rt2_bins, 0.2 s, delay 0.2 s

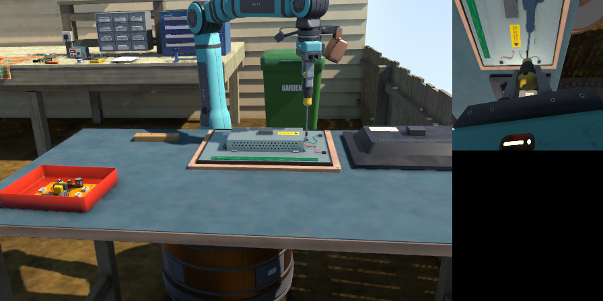R 410 319 1052, -1 0 -100, -98 -20 1, 31. Base. Camera 1706 240 1296, -93 -12 -33, -12 99 -4

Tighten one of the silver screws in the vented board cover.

0 127 128 128 128 128 46 255 128 128 128
